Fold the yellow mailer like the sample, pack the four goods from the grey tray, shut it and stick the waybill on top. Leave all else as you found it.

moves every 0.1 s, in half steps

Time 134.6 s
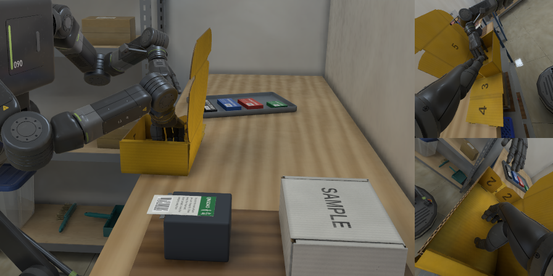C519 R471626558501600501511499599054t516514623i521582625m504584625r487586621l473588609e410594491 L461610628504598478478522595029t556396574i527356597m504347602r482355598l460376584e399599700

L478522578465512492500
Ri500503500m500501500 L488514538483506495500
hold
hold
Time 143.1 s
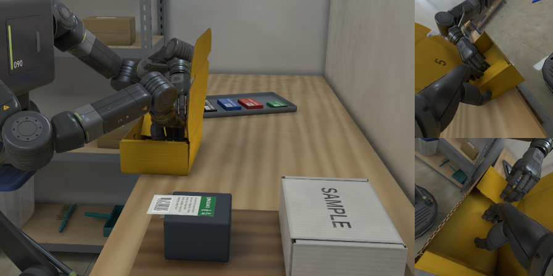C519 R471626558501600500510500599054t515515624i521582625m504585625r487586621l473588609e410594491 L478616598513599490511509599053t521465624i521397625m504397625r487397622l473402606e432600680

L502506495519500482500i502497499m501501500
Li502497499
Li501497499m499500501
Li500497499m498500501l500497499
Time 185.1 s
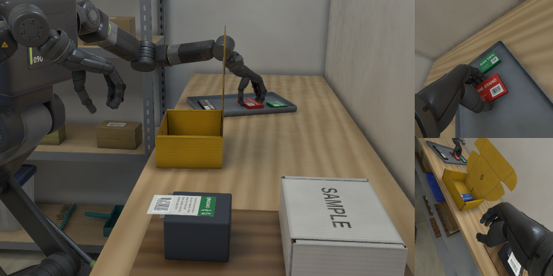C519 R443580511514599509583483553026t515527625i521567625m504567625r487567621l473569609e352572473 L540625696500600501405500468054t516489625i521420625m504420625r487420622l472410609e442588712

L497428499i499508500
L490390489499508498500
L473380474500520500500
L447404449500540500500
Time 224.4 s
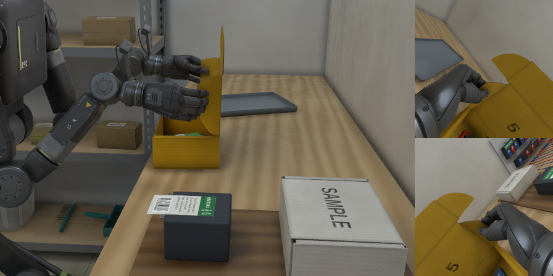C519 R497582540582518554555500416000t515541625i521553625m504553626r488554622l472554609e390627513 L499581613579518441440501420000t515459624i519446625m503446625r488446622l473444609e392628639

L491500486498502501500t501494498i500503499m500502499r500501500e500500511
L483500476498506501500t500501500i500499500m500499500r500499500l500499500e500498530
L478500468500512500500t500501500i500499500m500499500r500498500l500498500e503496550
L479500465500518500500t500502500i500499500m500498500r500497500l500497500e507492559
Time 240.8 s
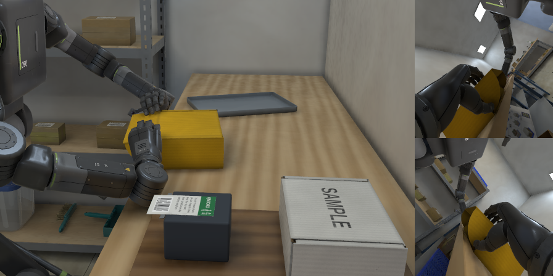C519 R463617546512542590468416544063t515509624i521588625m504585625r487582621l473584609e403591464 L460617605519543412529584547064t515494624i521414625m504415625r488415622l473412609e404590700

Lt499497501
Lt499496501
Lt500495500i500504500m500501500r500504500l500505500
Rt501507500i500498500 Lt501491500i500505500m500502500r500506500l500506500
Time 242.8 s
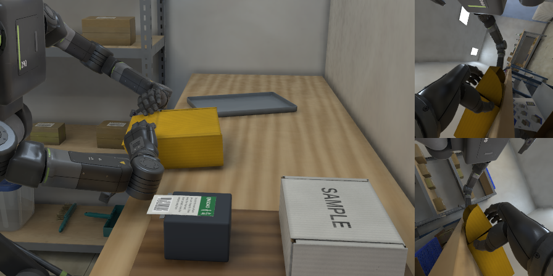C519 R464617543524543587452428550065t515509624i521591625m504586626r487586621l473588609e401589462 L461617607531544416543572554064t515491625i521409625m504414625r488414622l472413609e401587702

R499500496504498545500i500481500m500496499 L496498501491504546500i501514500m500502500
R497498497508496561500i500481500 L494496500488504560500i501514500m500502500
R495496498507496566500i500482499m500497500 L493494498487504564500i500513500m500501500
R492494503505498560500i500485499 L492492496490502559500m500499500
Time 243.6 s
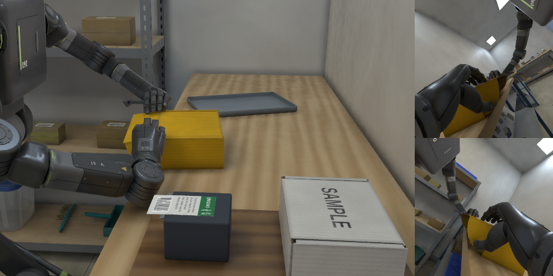C519 R461615544496545589498411545057t515508624i521575625m504584625r487586621l473588609e402588462 L458615606504546411498589546057t515491625i521423625m504415625r488414622l472412609e403587702

Ri500501500 Li500496500
Ri500502500 Li500495500
R500498500i500503500 Li500495500
R498500501i500504500 L499498503i500496500
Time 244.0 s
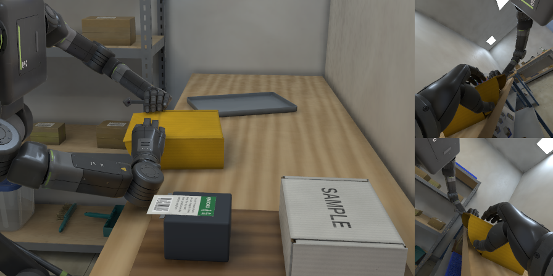C519 R461615544496545589498411545059t515508624i521579625m504585625r487586621l473588609e402588462 L458615606504546411498589546060t516491625i521417625m504415625r488414622l472412609e403587702

Ri500504500 L498498505i500497500
Ri500505500 Lt499500499
hold
hold
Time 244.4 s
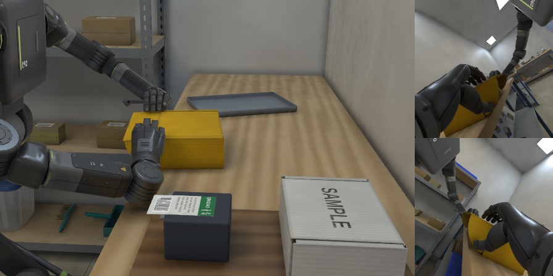C519 R461615544496545589498411545061t515508624i521584625m504585625r487586621l473588609e402588462 L458615607504546411498589546061t515492624i521415625m504415625r488414622l472412609e402587702

Lt499500500
hold
R499500503499500496500 L501500497499500496500
R499502504500500489500 L503502497498502490500
R501504504501502480500 L505504496499502481500
R503506503502502471500 L506506498502502471500
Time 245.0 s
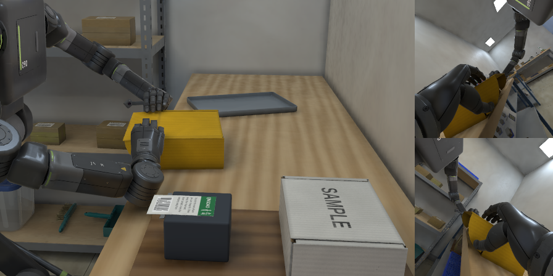C519 R461616544499545589493411545061t515508624i521584625m504585625r487586621l473588609e402589462 L459616606506545411504589545061t515492624i521415625m504415625r488414622l472412609e403588701

R504506501500500466500 L506506500502500465500
R506506500500500466500 L506506500500500466500t499499501
R504506501502500470500t499501500 L504506501500500470500
R505506502502500476500 L504506499500500477500
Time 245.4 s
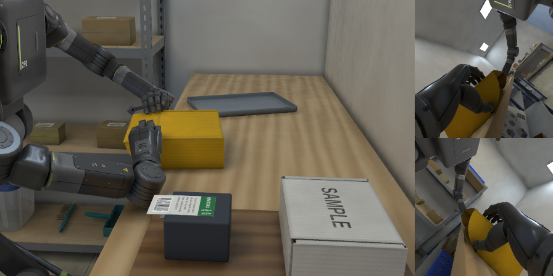C519 R462617544509543590474414544063t515508624i521587625m504585625r487586621l473588609e402590463 L460617606515543411522586546062t515491625i521414625m504415625r488414622l472412609e403589700

R503504503500500483500 L504504499502500482500
R501504504 L502502495
R500502506i500496500 Li500504500
R501502508t499500501i500495501 L501502491
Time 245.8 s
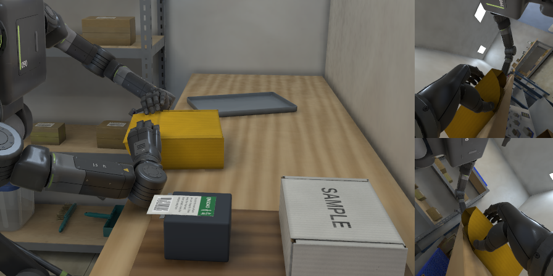C519 R463617545513542590468416544063t515509624i521588625m504585625r487586621l473588609e402591464 L461617606519543411529584546063t515491625i521412625m504415625r488414622l472412609e403590700

R502502510 L501502491i500505500
R500504511i500494501 L500502489t500500499i500505501
R500504513t498501500 L501502491i500505501
R500504513 L500502489i500505501
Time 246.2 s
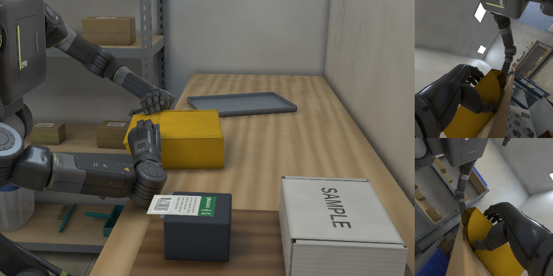C519 R463617546512542590468416544064t514507625i521587626m504585625r487586621l473588609e403591464 L461617605519542411529584546063t514493624i521413625m504415625r488414622l472412609e404590699

Rt499502500i500494500 Lt500498500
L501502491i500506500
Rt500503500 Lt501496500
Rt500504499i500494500
Lt501495500
Rt500505499
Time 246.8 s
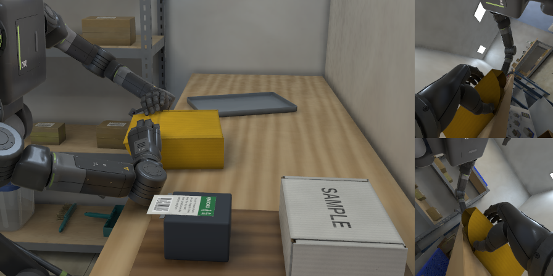C519 R463617546513542590468416544064t514507624i521586625m504585625r487586621l473588609e403591464 L461617605519543412529584547064t514494624i521414625m504415625r488414622l472412609e404590699

R501504504t500505500 L499504498t501494501
R501504497t500506500i500493500 L499504504
R501504491499500498500 L502504510499500498500t501493501i500506500
R502506487499500492500t501506500 L503504514500500494500
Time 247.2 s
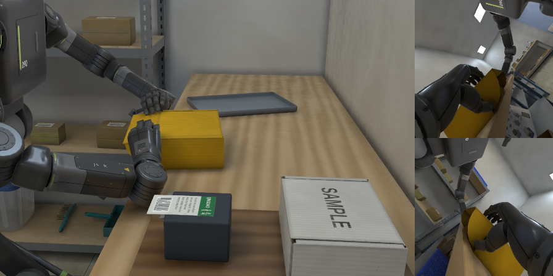C519 R463617545513542590467416544061t515510624i521587625m504585625r487586621l473588609e403591464 L461617606519542411530583546061t515490625i521413625m504415625r488414622l472412609e404590700

R503506486496502484500 L501504515501500485500
R503508486494502479500t501502501i500491500 L503506514505498479500t501498500i501509500
R506506487490506474500t500499501i500489500 L504506511511494472500t500503500
R507504489487508471500t500497500i500488499 L505504509518492472500t500504500
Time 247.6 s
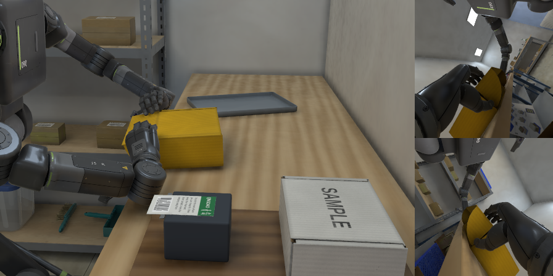C519 R464617544521542588456424547062t515512625i521591625m504587625r487586621l473588609e402591463 L461617608527542413541577550061t515488625i521410625m504414625r488414622l472412609e403590700

R505504492488508479500t500496500i500486499m500498500 L505504507514492480500i500512500
Ri500484499 Li500514500
Ri500487499 Li500512499
Ri500490500 L503500501502500499500
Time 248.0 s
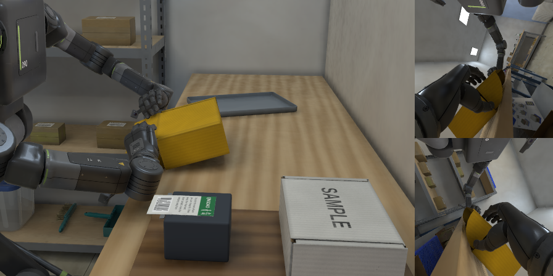C519 R464618543526544586452429551060t515509625i521582625m504585625r487586621l473588609e400589461 L462618608532544416544572554059t515491625i522418625m504415625r488414622l472412609e401588702

Li499507499
Ri500493500 Li499506500
Rm500501500 L499488504506496511500i499505500
Ri501495500 L497462510520490531500
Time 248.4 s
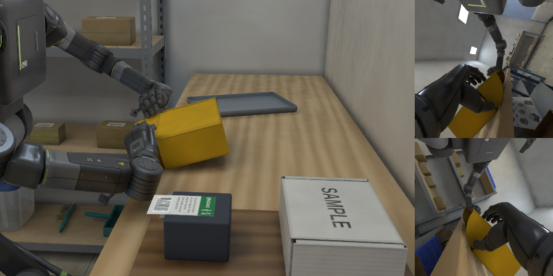C519 R464618543526544586452429551060t515509625i521582625m504585625r487586621l473588609e400589461 L462617609531547418541571557058t515491625i521420625m504415625r488414622l472412609e401587703

L506436504534486547500i500503500
R501500497i501496500 L525422487545486552500i500497500
Ri500496500 L546420468546488549500i500493500
Ri500497500 L560422459547488547500
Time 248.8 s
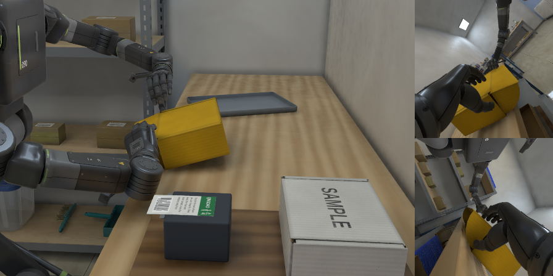C519 R464618543526544586452429551061t515509625i521582625m504585625r487586621l473588609e400589461 L467605607517576437514561578059t515491625i521418625m504415625r488414622l472412609e407572707

L566426454550490543500i500496500
Ri500497500 L582436451558490536500
Ri500497500 L596448448565492525500
L609464447569492515500
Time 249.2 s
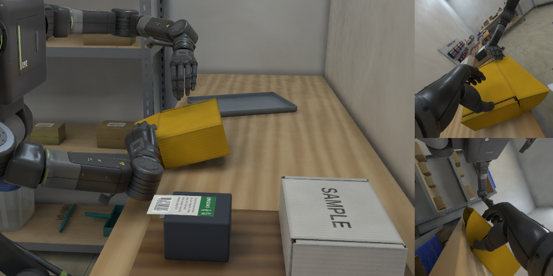C519 R464618543526544586452429551061t515509625i521583625m504585625r487586621l473588609e400589461 L482595599501596471498529596061t515491625i521415625m504415625r488414622l472412609e429556695

Ri500498500 L605484451568496505500
L575516466549498501500
L542542480530498500500
L516550496
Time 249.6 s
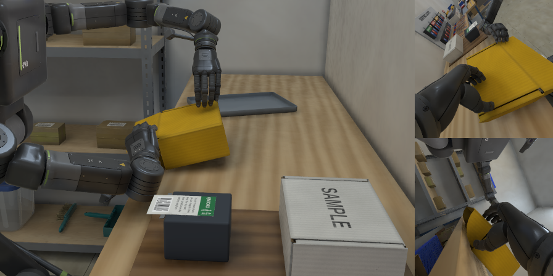C519 R465618542526544586452428551062t515509625i521585625m504585625r487586621l473588609e400589461 L495599594499600500496500600061t515491625i521415625m504415625r488414622l472412609e444545675

L509540501
Ri501496500 L505534502
L504532501
L504532501m500500501
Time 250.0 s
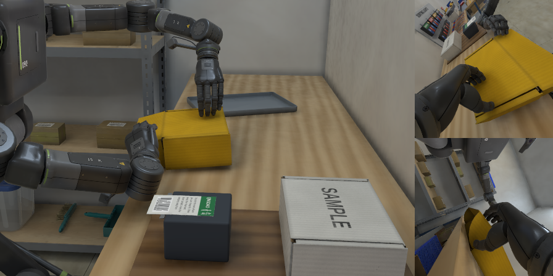C519 R465618542526544586452428551063t515509625i520586625m504585625r487586621l473588609e400589461 L497605594500600500496500600060t515491625i521415625m504415625r488414622l472412609e445548673

L504530501
Ri502494500 L501520502
hold
Ri503494500 L499516504m500498501
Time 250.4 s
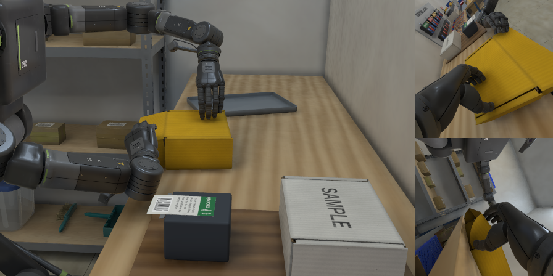C519 R464618542526544586452428551063t515509625i521586625m504585625r487586621l473588609e400589461 L498606594500600500496500600061t515492625i521415625m505416625r488414622l472412609e446549672

Ri503494500
Ri502493500 Lt500499499m499498501
Li500499500m499497501
hold
R502506499495502491500 Lt499498500
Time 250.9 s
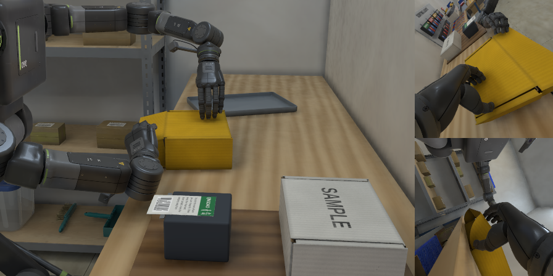C519 R465617542526544586452428551062t515509625i521586625m504585625r487586621l473588609e400589461 L498606594500600499496501600062t515492624i521415625m504416625r488414622l472412609e446550672

R507512495488506479500i502493501
R508514493484510468500 Li500500501
R508514493482512462500 Lm499497502
R507514495484514461500i501491500 Lt499498501
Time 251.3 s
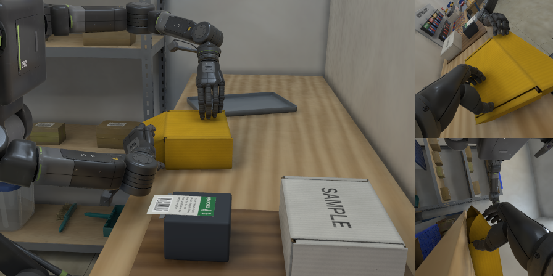C519 R466619541540544580442444559063t515509625i522588626m504585625r487586621l473588609e398588459 L498606594500600499496501600061t515492624i521415626m504416625r488414622l472412609e446550672

R509514497486516461500i501489500
R509514497486518462500 Lm499496501
R509512497487518464500i501489499
R509510497488516473500i501489499
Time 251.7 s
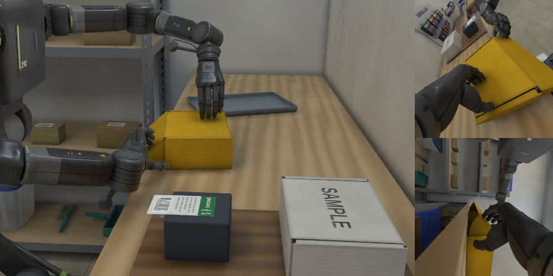C519 R468620541558538572438463569063t515508625i522587625m504585625r487586621l473588609e393587457 L498606594501600499496501600061t515491625i521415626m504415625r488414622l472412609e446550672

R509510497492512484500i501489499 Lt500499500i501500499
R509508497495508491500 Li501500499m499496501
R508510497i500487500 Lm499496501
R508508497
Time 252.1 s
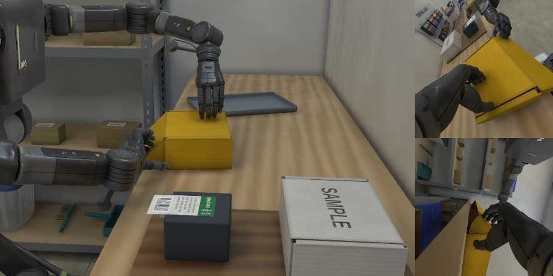C519 R468620541563535570439467572063t515508625i521588625m504585625r487586621l473588609e391587456 L498606594501600500496500600061t514491625i522415625m504415625r488414622l472412609e446550672

R508508497496502501500i500486500 Lt501499500i499500500
hold
Ri501485500
R505504496496502508500t500503500i501494500m500497500r500496500l500497500
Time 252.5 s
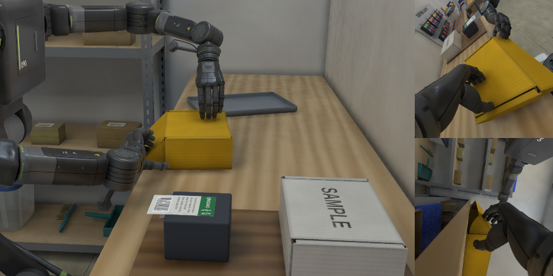C519 R468620541562536570438467572063t515509625i521587625m504585625r487586621l473588609e391587456 L498606594501600500496500600061t514491624i521415625m504415625r488414622l472412609e446550672

R493488494496502536500t500504500i500498500m500495500r500495500l500496500
R481472494497502567500t500504500i500499500m500495500r500495500l500496500 Lt502500500m500495501
R470458494497502586500t500504500i500501500m500501500r500495500l500496500
R461458499501504589500t500504500r500495500l500496500
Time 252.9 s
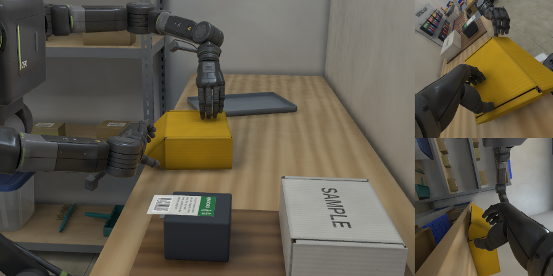C519 R464616539543559568457447573056t515513625i521586625m504582625r487579621l473582609e392581453 L498606594501600500496500600061t515492624i521415625m504416625r488414622l472412609e446550672

R451466507509514578500t500504500r500495500l500496500 Lt501499500
R442478517517526568500t500504500r500495500l500496500
R434486524521536558500t500504500r500495500l500496500
R436488534523542551500t500504500r500495500l500496500
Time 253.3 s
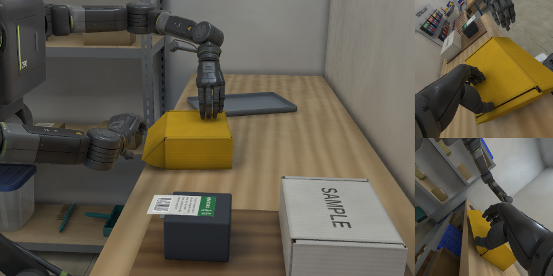C519 R452613542526567569498429570053t516518625i521587625m504584625r487573621l473577609e386574449 L498606594501600500496500600061t515492624i521415625m504416625r488414622l472412609e446550672

R451490558523548539500t499504500r500495500l500496500 Lm499494501
R471492583520550527500t499504500r500495500l499496500
R492494607517548513500t500504500r500495500l499496500 Li501500501
R507494619515546499500t500504500r500495500l500496500 Lm499494502
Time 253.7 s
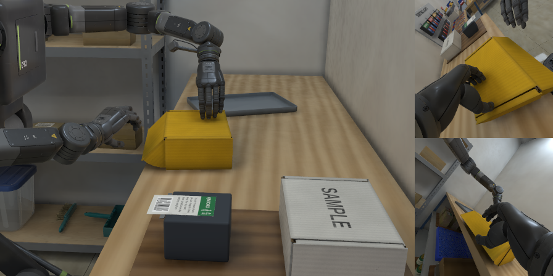C519 R447611558537563568530422556048t515522625i521587625m504584625r487567621l472572609e378581450 L498606594501600500496500600061t515491624i521415625m504415625r488414622l472412609e446550672

R518494625512544491500t500504500r500495500l500495500
R524494623511544490500t500504500r500495500l500495500
R525494621512542491500t500504500r500495500l500495500
R522494613512540491500t500504500r500495500l500494500
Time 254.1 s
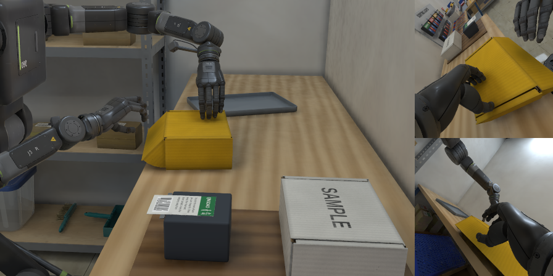C519 R451610581558555560539417540043t515527625i521587625m504584625r487560621l472566609e370615477 L498606594501600499496501600061t515491624i521415626m504414625r488414622l472412609e446550672

R517494575506528493500t500504500r500495500l500494500
R509496535t500504500r500495500l500494500 Lm498495501
Rt500504500r500495500l500494500 Lt501500501i500501499
Rt500504500r500495500l500494500 Li500501499m499497501
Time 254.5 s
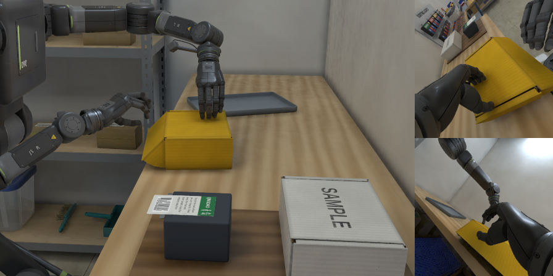C519 R453609588565553555540415535039t515532625i521587625m504584625r487554622l472558610e364625496 L498606594501600499496501600061t515491624i521415625m503414625r488414622l472412609e446550672

Rt500504500r500496500l500494500 Lt501501501
Rt500504500
Rt500504500
Rt500505500 Lt501501500m500496501
